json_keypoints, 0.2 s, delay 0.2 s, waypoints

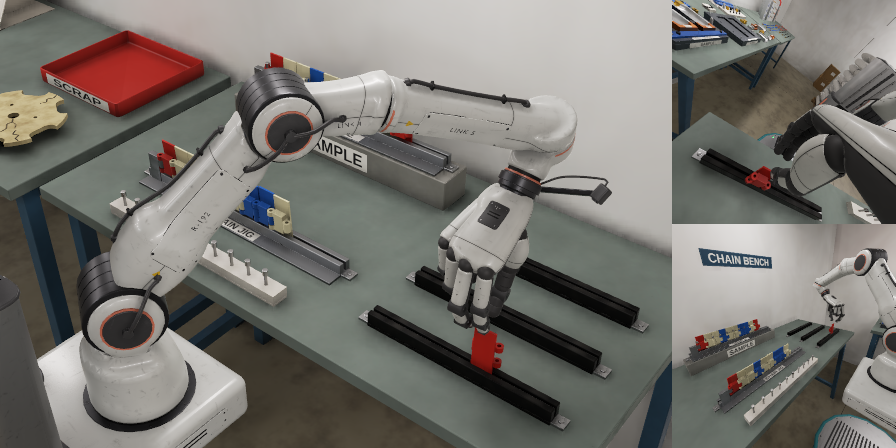R 459 -359 151, -5 0 -100, -100 4 5, 23, tips 22 44 177, 34 88 178, 9 88 178, -14 57 94, -30 56 85. Base. Camera -471 -874 1097, 60 53 -60, 65 -76 -2
{"arm": {"points": [465.5, -359.1, 270.9, 480.2, -360.0, 149.9, 437.7, -358.3, 152.2], "thumb": [21.5, 44.5, 177.0], "index": [34.0, 88.2, 178.2], "middle": [8.8, 88.5, 178.4], "ring": [-13.8, 57.2, 93.7], "little": [-29.9, 55.6, 84.8]}, "base": [0.0, 0.0, 0.000]}

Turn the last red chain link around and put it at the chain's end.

{"arm": {"points": [470.4, -359.8, 252.9, 479.2, -360.4, 132.3, 448.4, -359.2, 134.0], "thumb": [21.5, 50.8, 177.0], "index": [34.0, 82.2, 178.2], "middle": [8.8, 82.1, 178.4], "ring": [-13.8, 57.3, 93.9], "little": [-29.5, 55.6, 84.8]}, "base": [-0.1, 0.0, 0.001]}
